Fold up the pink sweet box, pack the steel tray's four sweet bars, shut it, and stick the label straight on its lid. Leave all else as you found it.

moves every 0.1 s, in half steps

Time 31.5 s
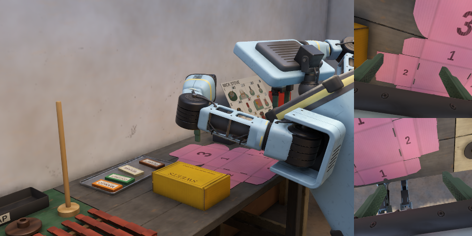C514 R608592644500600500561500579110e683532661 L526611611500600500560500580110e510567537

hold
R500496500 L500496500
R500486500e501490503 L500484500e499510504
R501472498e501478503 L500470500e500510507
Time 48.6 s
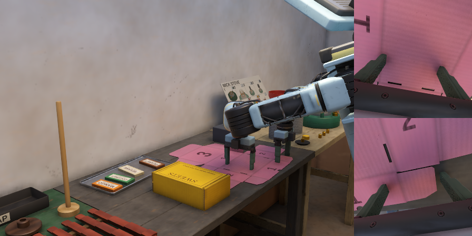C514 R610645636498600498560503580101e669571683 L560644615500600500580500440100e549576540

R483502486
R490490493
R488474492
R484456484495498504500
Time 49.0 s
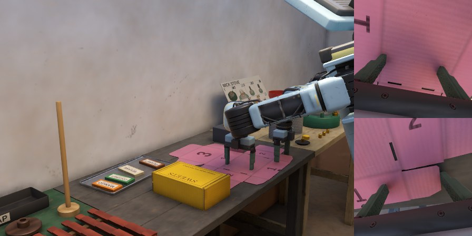C514 R609643635498600498560503580101e668570683 L560644615500600500580500440100e549576539

R478446476494498506500
R468446464486498510500
R461452457480498515477
R461468454470498523500e514502504
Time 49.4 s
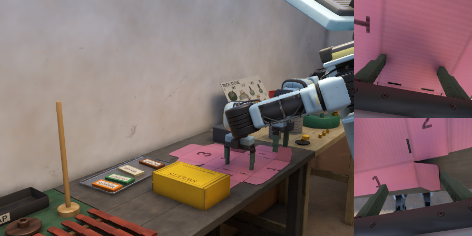C514 R605631629494599492560510579100e666566684 L560644615500600500580500440100e549576540

R462488456463498526460
R468520462463498526472
R474546471469498520467
R486562486482500512500
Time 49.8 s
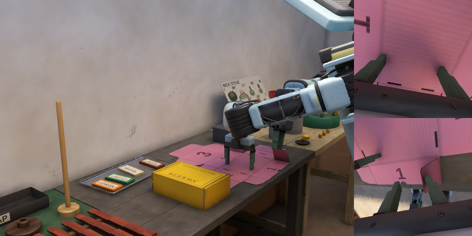C514 R599631621479593471556536575041e671571684 L560644615500600500580500440100e549576540

R488552492493500507483
R496548499500500500500
R498540503502500497500
R498524506502500497500
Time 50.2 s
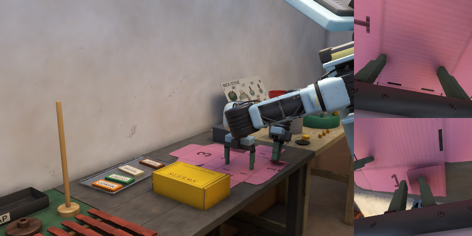C514 R598641620477593470555538574023e671577682 L560644615500600500580500440100e549576540

R500502507
R500466514503500499500e499474512
R499430526504500498540e501452517
R500416546506500494540
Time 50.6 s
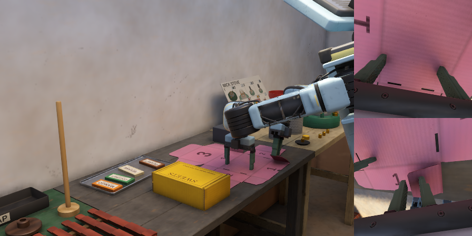C514 R598634623478593472556536575024e671572684 L560644615500600500580500440100e549576540

R503422567510500492540
R508452592512500489540
R509476609513500487536
R510494618516500487500
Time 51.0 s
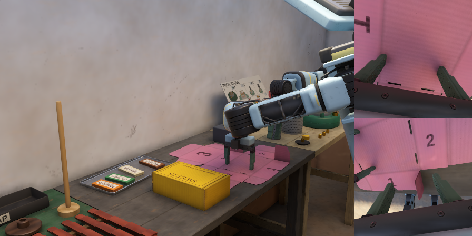C514 R600622641485597480558525577082e676562688 L560644615500600500580500440100e549576540

R510504618516500487500e518476509
R513526610516500487500e517486507
R516550598515500488500e511502502
R513576571513500492500
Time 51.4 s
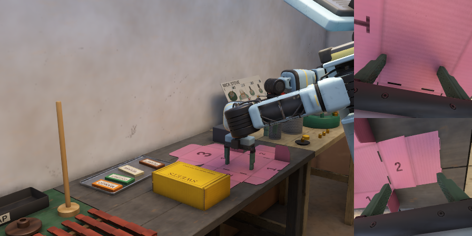C514 R603627665494599492560510580090e680559689 L560644615500600500580500440100e549576540

R507594543509500494500
R499588519
R497568505
R496538499
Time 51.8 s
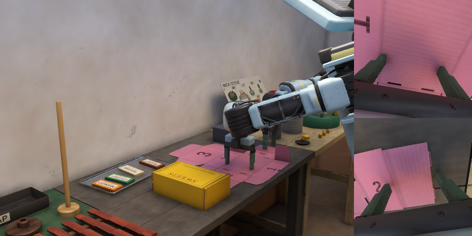C514 R605644670496600496560505580090e678567687 L560644615500600500580500440100e549576540

hold
hold
R492506490
R486506481497502501500
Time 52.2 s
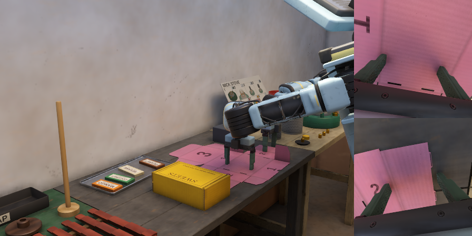C514 R604645670497600497560504580090e678567687 L560644615500600500580500440100e549576540

R485506480
R489502488
R493490493
R496478495
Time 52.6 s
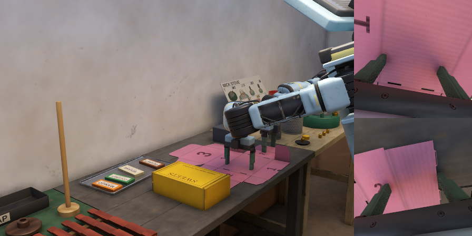C514 R603644668497600497561504579091e676567687 L560644615500600500580500440100e549576539

R504492505e511488505
R508516513
R498520503
R486508486
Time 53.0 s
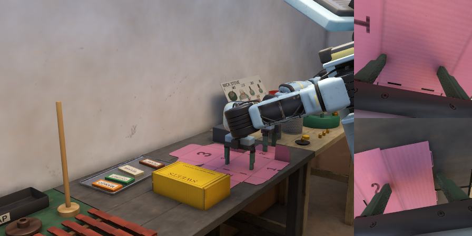C514 R604645669497600496561505579090e677567687 L560644615500600500580500440100e549576540

R485494483
R491478492
R489458491496498502500
R487446487496498502497
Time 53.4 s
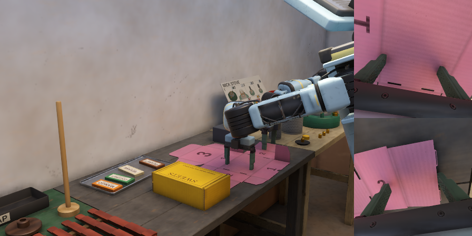C514 R603640668497600496561505579090e677565687 L560644615500600500580500440100e549576540

R483434482495500504500
R478426476494500506478
R476426472491498506500e492468504
R472428467487498508472
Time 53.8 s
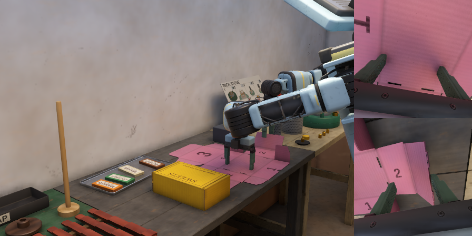C514 R600625663494600493560510579067e676559688 L560644615500600500580500440100e549576540

R466434458484500513500
R458446448480500515477
R452466439477500516500
R447484436477500516492
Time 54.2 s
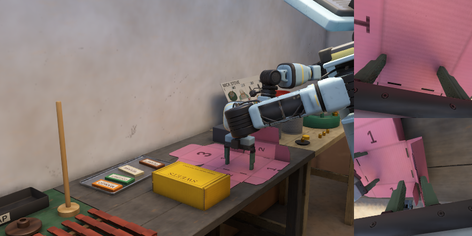C514 R591613652483596479558527577030e673558688 L560644615500600500580500440100e549576540

R447504436478500514500
R449516439483500511500e467520485
R460522449491500506500
R469516460
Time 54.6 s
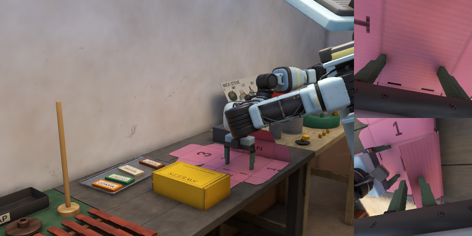C514 R581614638476592469556540573024e666562685 L560644615500600500580500440100e549576540

R481488471501500498500
R488452478506500494506
R494434487514500490500
R497444493520500485535 L497522498
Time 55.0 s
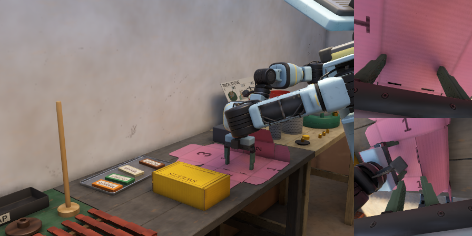C514 R579606632479594473557534575030e659557682 L560644615500600500580500440100e549576540

R493486503524500482500 L476494489
R487532508525500481538e448482473 L447464479500498500500
R484560509525500481500e449498468 L421446474500490500500
R486570507523500484500e451512465 L414452471500476500500
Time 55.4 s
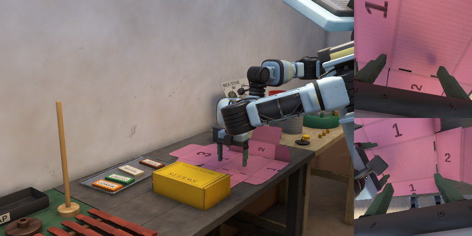C514 R577610634493599491560512579082e648553677 L550637611500600500582500442100e545572534

R487578506515500488500e464526471 L431470480500444500500
R487576506507500493500e477532477 L450482493500414500500
R487578506505500496500e483536479 L461492500498400499500
R488576504504500498500e486536478 L463494502498398499500
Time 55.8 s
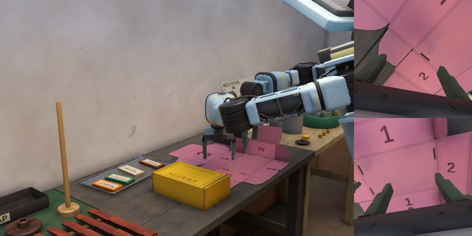C514 R574626635499600499561501580082e641559671 L538632608500600500600500495100e544570531

R492574502e491536482 L464498503501398498500
R494568501e494534484 L465504505502398497500
R499558502e498530489 L473522508503404495500
R500546500e498524492 L481540511504418493500
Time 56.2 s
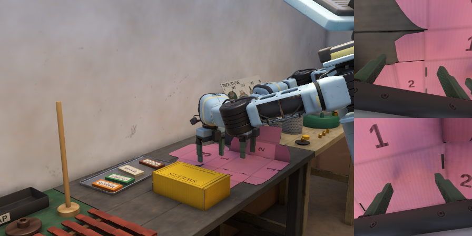C514 R572640635500600500561500580082e640566667 L530633609502600502576497565100e545572533

R500538500 L490560508503452495500
R500530500 L498564506
R500518500 L503544502500498500500
L502520501
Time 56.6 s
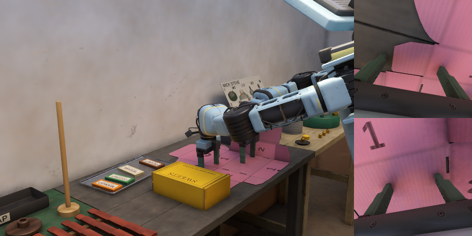C514 R572645635499600500560500580082e640569666 L529643611503600504560495580100e548577535

hold
hold
R500524500 L507508514
R500530500 L515506527
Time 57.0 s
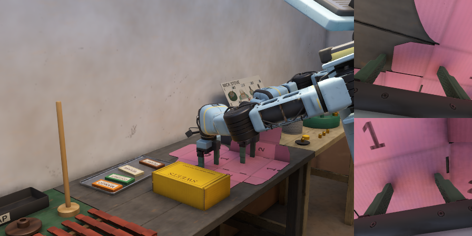C514 R572645635499600500560500580082e640569666 L529644611502600503560497580101e548577536

R500532500 L517506528
L509502518
L506490513e494490498
L507472514
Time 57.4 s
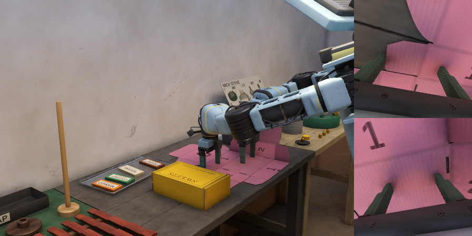C514 R572645635500600500560500580082e640569666 L531643613502600502559497580101e549577539

L512454522505502496500
L519444532508502496500
L529444543514502490500
L536452551521504483476
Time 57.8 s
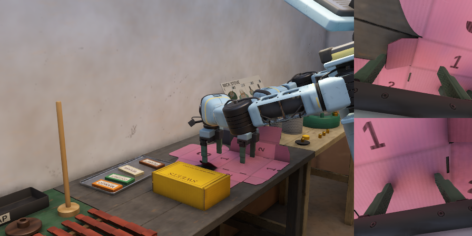C514 R572645635499600500561500579082e640569666 L534632617504600506559493580102e547572539

L538470552530504477500
L533488548535502473460
L528522541534502475469
L519544532528502480464
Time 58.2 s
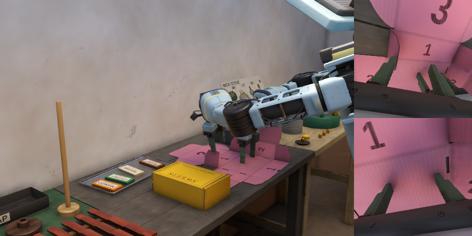C514 R572645635499600501561500579082e639569666 L541626626519595526557468576056e548575537

L509558518516502487500
L506548513509502494482
L499548504500500500500
L496542499495500504500e507504507
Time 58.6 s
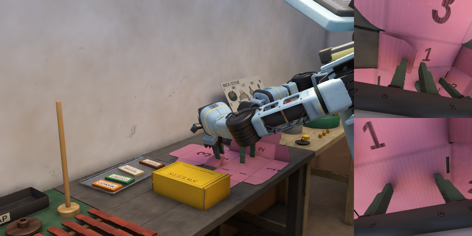C514 R572645635499600500561500579082e639569666 L543637628524592532555460573024e551582537

L494524498
L492504497
L489464491
L485426480499500502540
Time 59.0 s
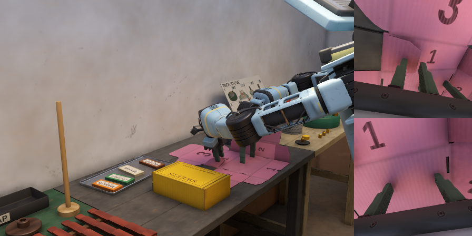C514 R572645635500600500561500579082e639569666 L542637627523593530556462574024e550580536

L492414458496500502540
L504426433493500503540
L521454411491500506500e470480415
L536484396487502508540e476488410
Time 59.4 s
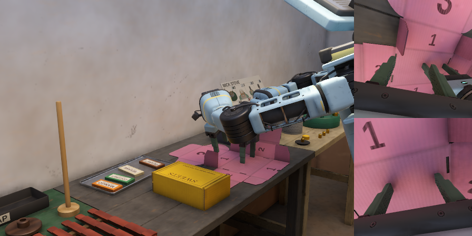C514 R572645635500600500561500579082e639569666 L543621613519595527557467575069e543575522

L550508394484502509531e488498417
L560522400482500509500e495504432
L566532412479500513500e501506452
L574546422478500514500e503514473
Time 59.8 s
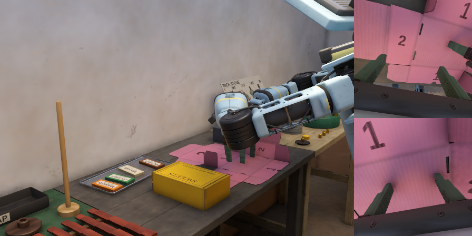C514 R572645635499600500561500579082e640569666 L556624592510598514559482578100e542575507

L567566439482500512500
L552582455486500507500
L531580475
L514566493
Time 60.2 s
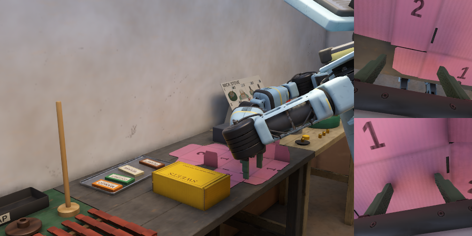C514 R572645635500600500561500579082e639569666 L568639581503600505560494580100e544582505

L503540499500500500500
hold
hold
L506506513
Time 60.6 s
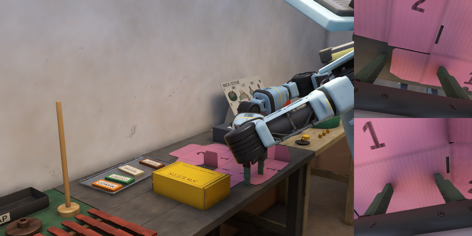C514 R572645635499600500561500580082e639569666 L569644581503600504560495580100e545584505

L513508523
L515506524501502498500
L508504517
L504490512
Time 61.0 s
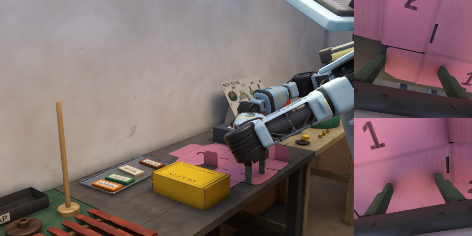C514 R572645635500600500561500580082e639569666 L570644583501600502560497580102e546585509

L507472514
L512454522506502494500
L518446531509502494500e492480516
L525446541514502490500
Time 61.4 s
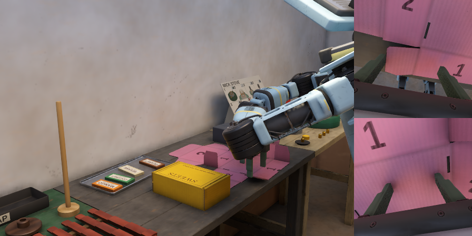C514 R572645635499600501560500580082e639569666 L572636585503600504560495580102e544582511

L532452550521502483476
L533468551530502477500
L533490551536502471464
L527522542535502473500
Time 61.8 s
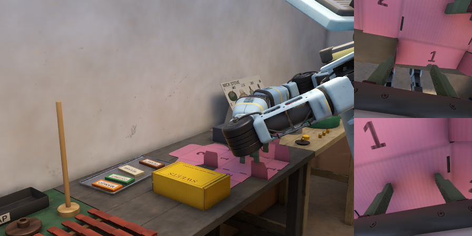C514 R572645635499600501560500580082e639569666 L579625594515597520558475577064e544581510

L518542531529502478472
L508554520516500487500
L506550513506500494482
L501548506500500500500
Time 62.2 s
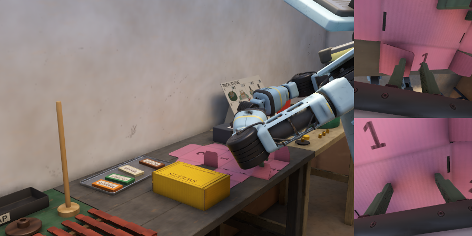C514 R572645635499600500560500580082e639569666 L581635598524592532556460573024e548589506

L496540499496500502500
L494524498496500502500
L495504497
L491462489e486476493
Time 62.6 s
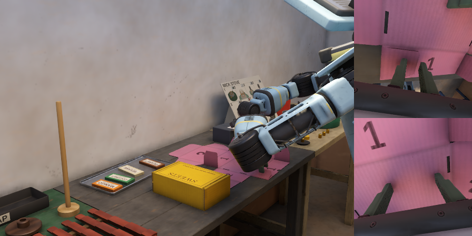C514 R572645635499600500560500580082e639569666 L581640598523593530556462574024e549590506

L485422480499502502540e476456486
L482412473498516506540e473450489
L481426471496532514540e475450498
L483458472492556526540
